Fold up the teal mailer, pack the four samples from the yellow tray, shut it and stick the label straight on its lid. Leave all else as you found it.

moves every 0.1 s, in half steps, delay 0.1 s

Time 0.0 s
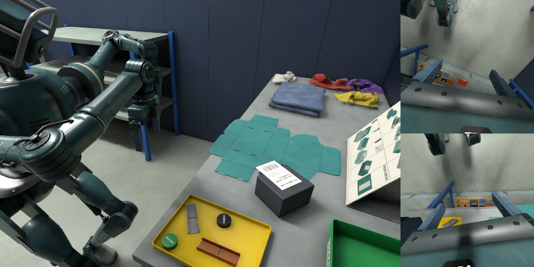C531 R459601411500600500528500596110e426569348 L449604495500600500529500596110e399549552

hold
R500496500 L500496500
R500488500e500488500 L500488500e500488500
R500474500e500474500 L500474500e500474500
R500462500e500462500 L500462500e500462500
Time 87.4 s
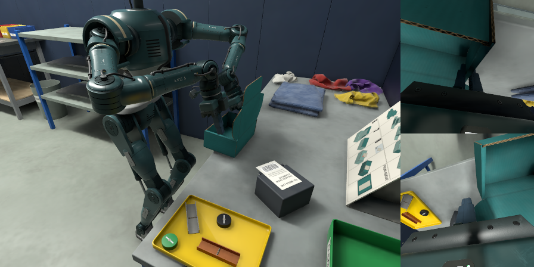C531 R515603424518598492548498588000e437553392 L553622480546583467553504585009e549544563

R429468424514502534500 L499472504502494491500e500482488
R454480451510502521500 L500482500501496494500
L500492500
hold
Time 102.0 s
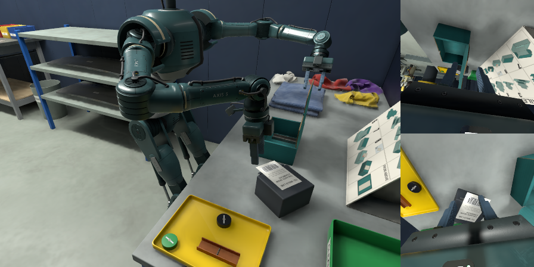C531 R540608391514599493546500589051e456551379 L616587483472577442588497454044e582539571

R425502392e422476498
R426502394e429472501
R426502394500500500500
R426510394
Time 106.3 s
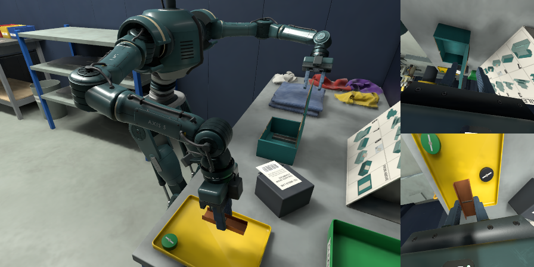C531 R517611348514599493545500589030e440547379 L616587483472577442588497454044e582539571

R569488601
R569494601
R570496603e558510497
R568496603e561508499
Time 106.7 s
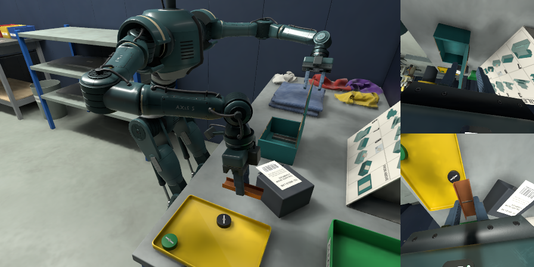C531 R531609369514599493546500589030e450549379 L616587483473577442588497454044e582539571

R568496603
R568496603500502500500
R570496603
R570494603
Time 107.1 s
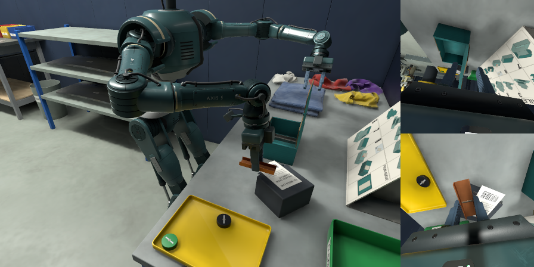C531 R545608392514599492547500589030e467552380 L616587483473577442588496454044e582539571

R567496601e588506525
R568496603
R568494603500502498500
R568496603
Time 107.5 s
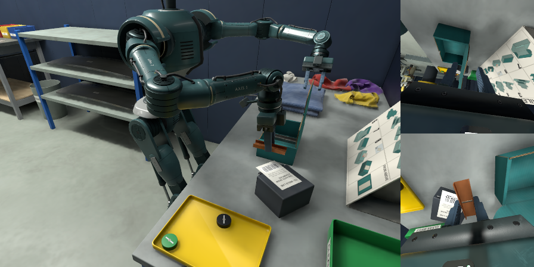C531 R560607414513599493547500588030e486554387 L616587483473577442588496454044e582539571

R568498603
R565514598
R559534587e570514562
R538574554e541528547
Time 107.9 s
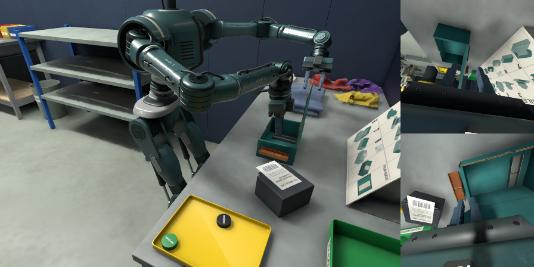C531 R573608435514599492547500588015e504557401 L616587483473577442588497454044e582539571

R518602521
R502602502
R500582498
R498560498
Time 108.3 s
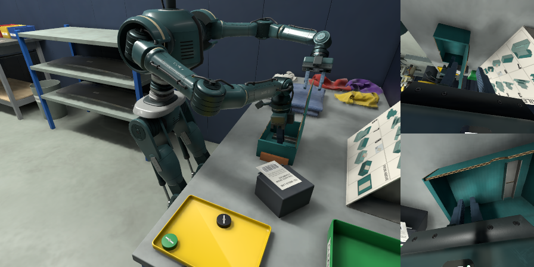C531 R577627440514599492548500588015e505565406 L616587483473577442588497454044e582539571

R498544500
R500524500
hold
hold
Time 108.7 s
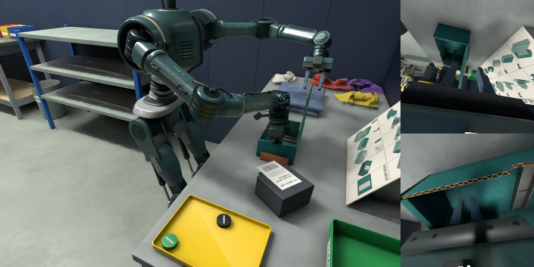C531 R577635440514599492547500588015e505568407 L616587483473577442588496454044e582539571

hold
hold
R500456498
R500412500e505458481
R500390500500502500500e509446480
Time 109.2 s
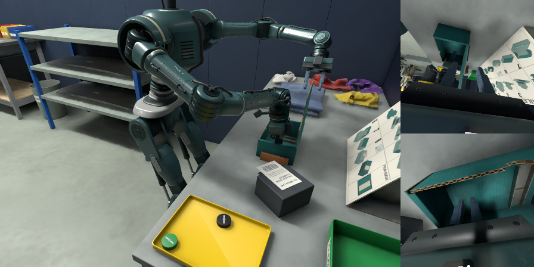C531 R577626440514599493547500588015e505564405 L616587483472577442588497454044e582539571

R493400495500502502529
R472430471
R446464447
R429494432
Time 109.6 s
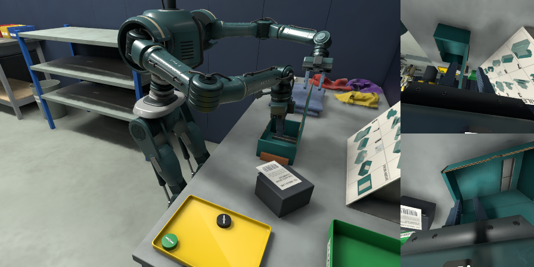C531 R571611434514599492548500588037e500557398 L616587483472577442588497454044e582539571

R429508434
R456508457
R485502484
hold
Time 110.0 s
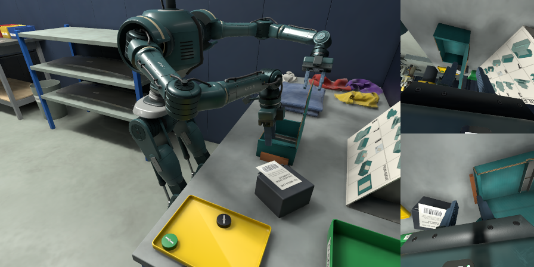C531 R561612425514599493548500588044e489558390 L616587483472577442588496454044e582539571

hold
R509524492500500500478
R519548484e505512507
R523560482500502500500
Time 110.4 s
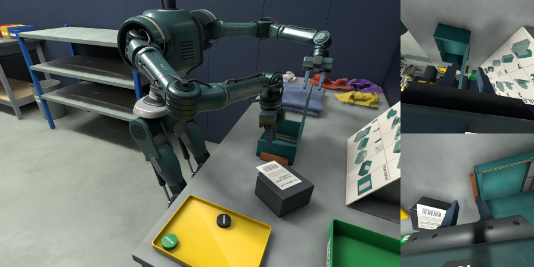C531 R563617424514599493548500588031e490559391 L616587483473577442588496454044e582539571

R523554484
R517542495
R512528508
R509516517
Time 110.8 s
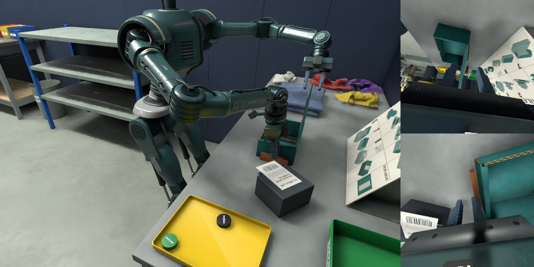C531 R567626422514599493549500587022e492563394 L616587483473577442588496454044e582539571

R509506517
R510500519
R509500517
R506500511
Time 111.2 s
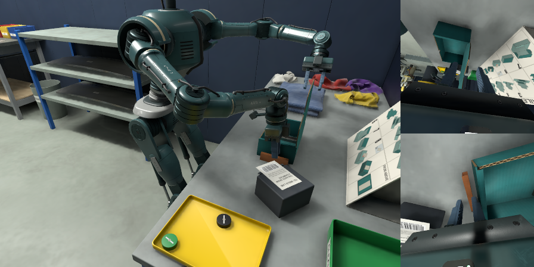C531 R569626426514599492549500587021e495564396 L616587483473577442588496454044e582539571

R503502504
R500516500
R498532498
R498540498
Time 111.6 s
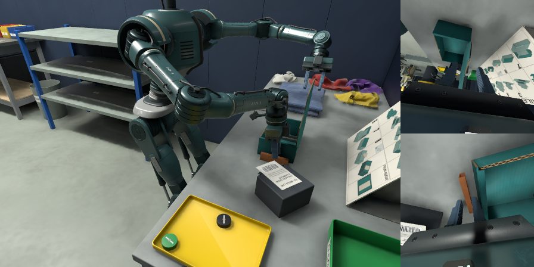C531 R569630427514599492549500587022e495565397 L616587483473577442588496454044e582539571

R500536498
R500522498
hold
R500500500
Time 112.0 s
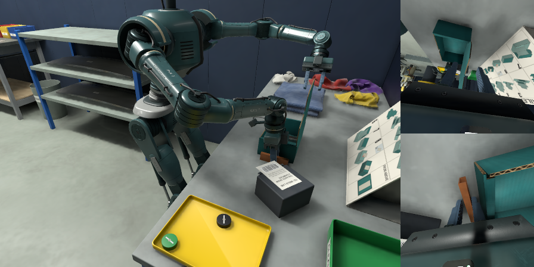C531 R569635426514599492549500587022e495568398 L616587483473577442588497454044e582539571

R500500500500500500478
hold
R500500500
hold
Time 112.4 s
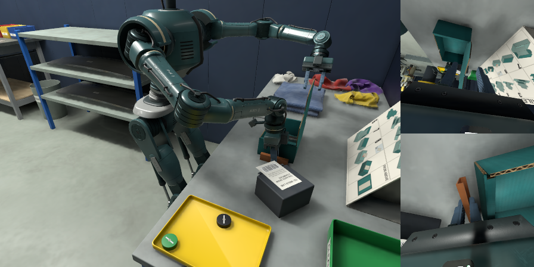C531 R569635426514599492549500587012e495568398 L616587483473577442588496454044e582539571

R500496500
R500476500
R500454500e502474489
R500444498
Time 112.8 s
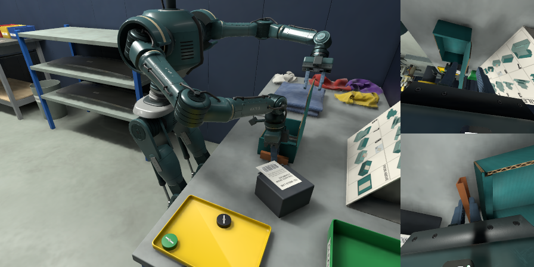C531 R569630426514599492549500587011e495565397 L616587483472577442588497453044e582539571

R500448498
R500468500
R500488500
hold
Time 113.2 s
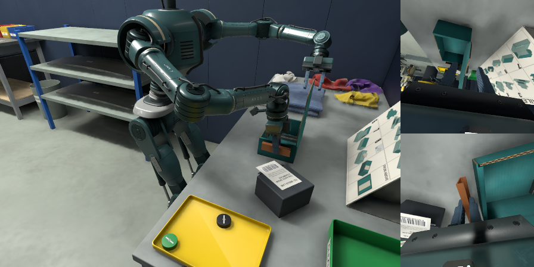C531 R569623426514599492549500587011e495562395 L616587483472577442588497454044e582539571

hold
R498464502
R497430507
R506422523
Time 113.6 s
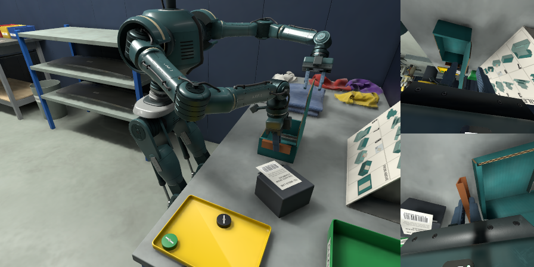C531 R569616426514599492549500587011e495559394 L616587483472577442588497453044e582539571

R518442541
R532470561
R539494570e555494545
R535530557e544506543
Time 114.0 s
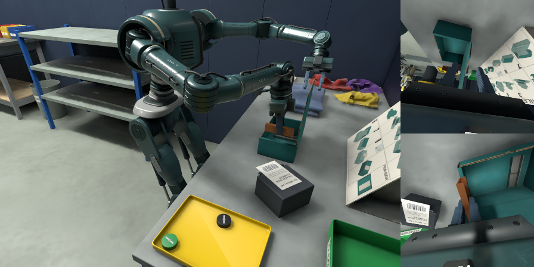C531 R574608438513599492549500587011e504556401 L616587483473577442588497454044e582539571

R527558536
R517580513
R508584501
R504572497
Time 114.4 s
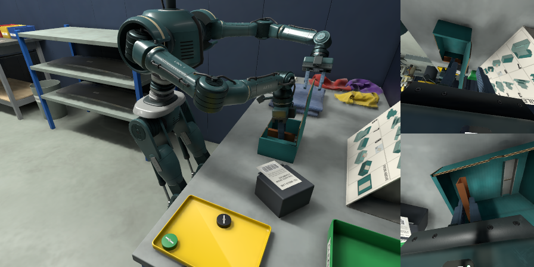C531 R578623443513599492549500587011e507563407 L616587483473577442588497454044e582539571

R502554498
R500542498
R500534500
R500518500
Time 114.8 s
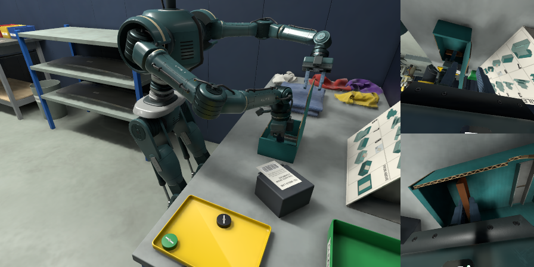C531 R579633442514599492549500587011e507568409 L616587483473577442588496454044e582539571

R500506500
hold
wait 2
R500500500500500500514
hold
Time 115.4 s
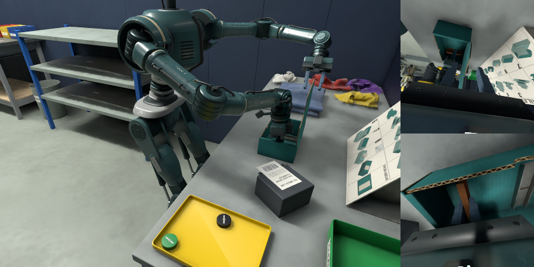C531 R579634442514599493549500587012e507568409 L616587483472577442588497454044e582539571

hold
hold
R500492500
R500450500
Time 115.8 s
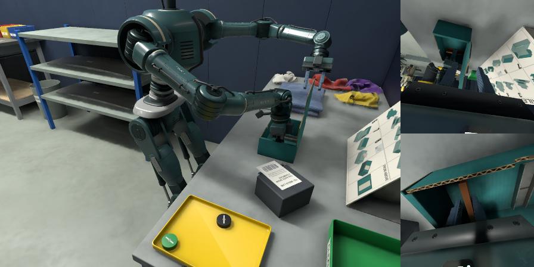C531 R579634442514599493549500587025e507568409 L616587483472577442588497454044e582539571

R500406500e504454479
R495384495500504500500e504442475
R487390484500508500537
R465424456500522500500
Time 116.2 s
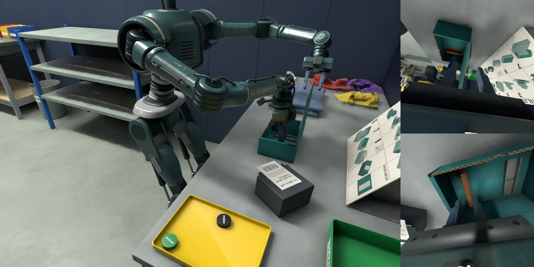C531 R578614441514599492550500586025e507558404 L616587483472577442588497453044e582539571

R444462427500536502500
R430490409500544502500
R425502404500546500500e418500442
R426506406500544500500e417496448
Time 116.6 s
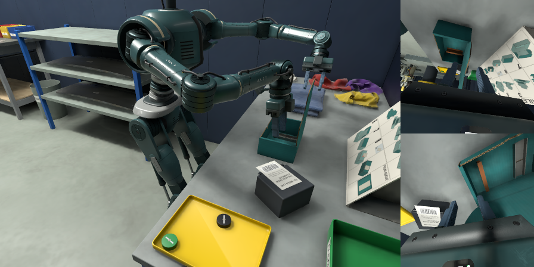C531 R566607426511599489571500570056e493556392 L616587483472577442588497453044e582539571

R426504406500544502500e416494454
R426504406500546502500e418494462
R424506406500546500500e417494468
R424506406500546500500e418492474
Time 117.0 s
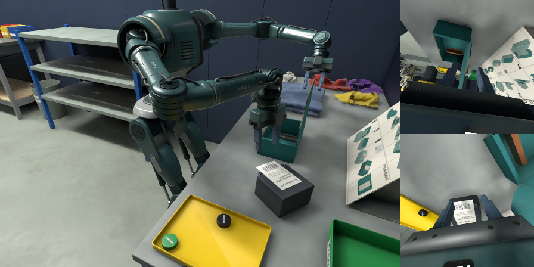C531 R551608405507599486590500543062e475555383 L616587483472577442588497454044e582539571

R426504406500546500500e417488479
R426504406500546502500
R426506406498546502500
R426514408498544500500
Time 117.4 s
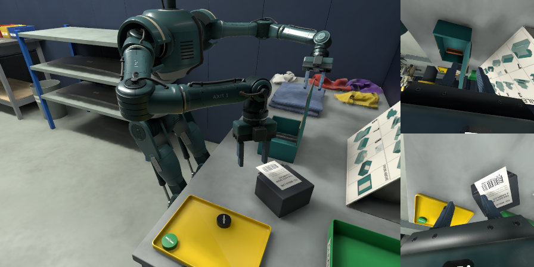C531 R535609385502599485599500510062e458553379 L616587483472577442588496454044e582539571

R427528412500542500500
R437550422500538500500
R448568436500532500500
R469550463498518500500
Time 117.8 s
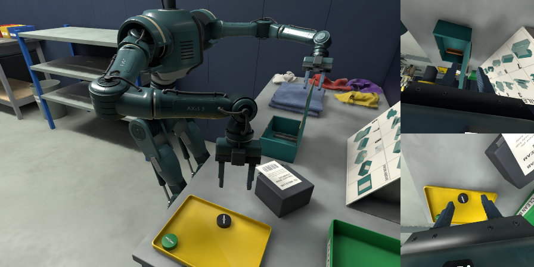C531 R521617367497599485598500481062e447553379 L616587483473577442588496454044e582539571

R489518486498506500500
hold
hold
R494522489
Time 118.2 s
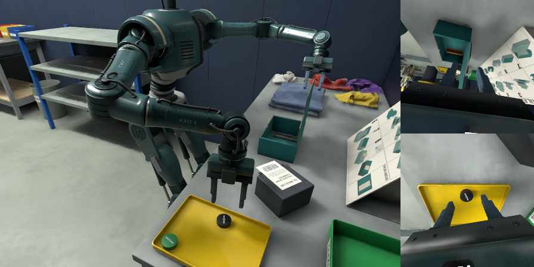C531 R518621364496599485597500475062e447553380 L616587483473577442588496454044e582539571

R485544476
R483552475
R488546480
R494540491e506506501
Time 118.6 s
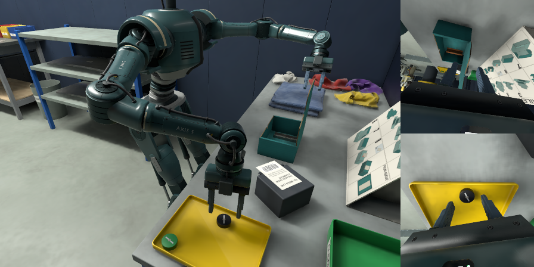C531 R516630360496599485597500475062e446556380 L616587483473577442588496454044e582539571

R500532498
R502518500
hold
hold
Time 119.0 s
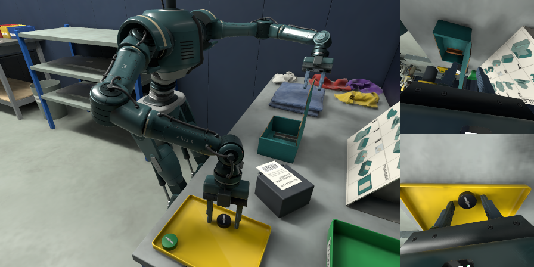C531 R516635359496599485597500475062e447556380 L616587483473577442588496454044e582539571

R500502500500500500464
hold
hold
hold
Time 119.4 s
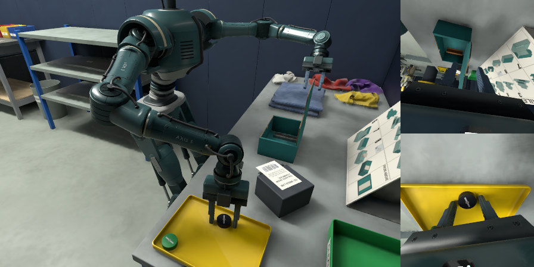C531 R516635359497599485597500475044e447556380 L616587483473577442588496454044e582539571

R498502500
hold
R498496500
R498464500
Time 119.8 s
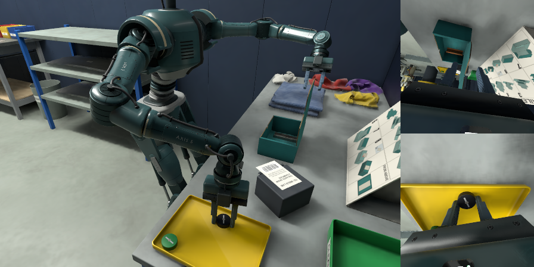C531 R515635359496599485597500475038e447556380 L616587483472577442588497454044e582539571

R502432500
R500446500
R500480500
hold
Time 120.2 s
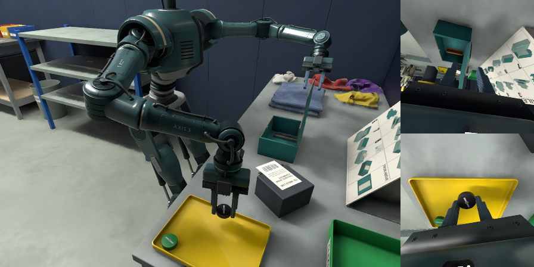C531 R515625359496599485597500475038e445553380 L616587483473577442588496454044e582539571

hold
R513452518500488500500
R528408542500474500500
R548414571500464500500
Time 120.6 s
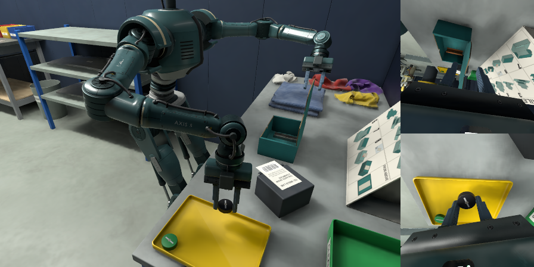C531 R518616363498599484599499484038e445551379 L616587483472577442588497453044e582539571

R561450590500460502500
R570478603500460502500e561508499
R573490609502460500500e572510503
R573494611502460500500e579514508
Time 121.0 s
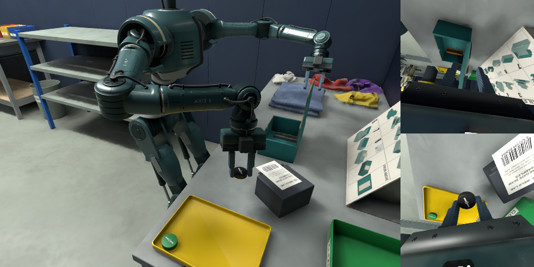C531 R532609384502599484599500514038e456552379 L616587483472577442588497454044e582539571

R575496610500460500500e586514513
R575496608500462500500
R573496609502462500500
R573496611502460500500
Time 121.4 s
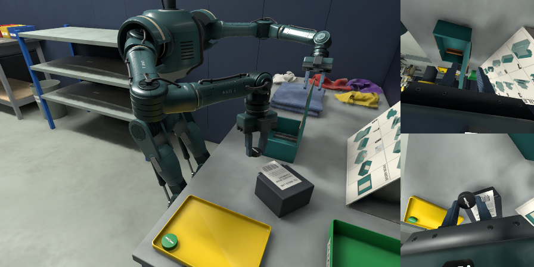C531 R547608407506599486591500541038e475556383 L616587483473577442588497454044e582539571

R573496611500460500500
R573494611500460500500
R573494611500460498500e591498554
R573496611500460498500e588492561
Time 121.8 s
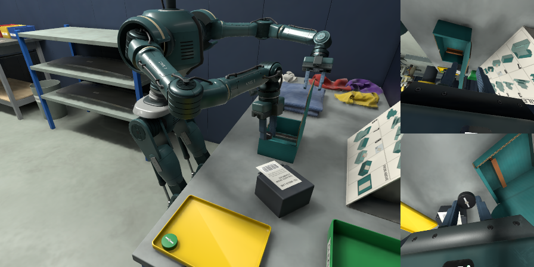C531 R563607431510599488575500566038e496557394 L616587483473577442588496454044e582539571

R573496611502462500500
R571506609502462500500
R567520600500464498500
R545562567500476498500
